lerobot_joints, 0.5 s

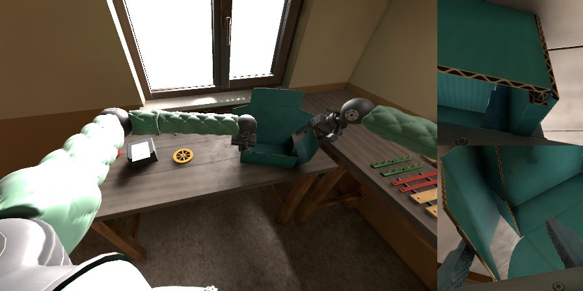R joints 78 55 -81 110 84 -60 50, 793 -189 142, 28 44 -85, -13 90 42, 81. L joints 73 38 -88 111 55 -85 82, 755 87 23, 32 5 -94, -14 99 0, 9. Torso joints 588. Base. Head 17 42. Camera 139 23 603, 71 22 -67, 29 -96 0
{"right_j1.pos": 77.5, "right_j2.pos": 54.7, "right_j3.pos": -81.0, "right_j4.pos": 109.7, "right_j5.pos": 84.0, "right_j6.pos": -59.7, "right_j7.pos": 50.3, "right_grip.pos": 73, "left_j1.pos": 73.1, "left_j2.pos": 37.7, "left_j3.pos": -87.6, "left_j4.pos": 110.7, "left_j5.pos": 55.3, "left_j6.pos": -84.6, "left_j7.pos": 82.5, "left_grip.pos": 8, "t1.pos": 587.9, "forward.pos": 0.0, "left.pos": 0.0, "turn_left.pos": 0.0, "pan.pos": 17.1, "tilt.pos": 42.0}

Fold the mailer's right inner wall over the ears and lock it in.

{"right_j1.pos": 77.5, "right_j2.pos": 49.9, "right_j3.pos": -80.4, "right_j4.pos": 111.2, "right_j5.pos": 80.7, "right_j6.pos": -60.2, "right_j7.pos": 57.2, "right_grip.pos": 73, "left_j1.pos": 72.5, "left_j2.pos": 37.5, "left_j3.pos": -88.2, "left_j4.pos": 110.5, "left_j5.pos": 53.6, "left_j6.pos": -83.9, "left_j7.pos": 83.2, "left_grip.pos": 5, "t1.pos": 586.9, "forward.pos": 0.0, "left.pos": -0.1, "turn_left.pos": 0.0, "pan.pos": 17.0, "tilt.pos": 42.0}
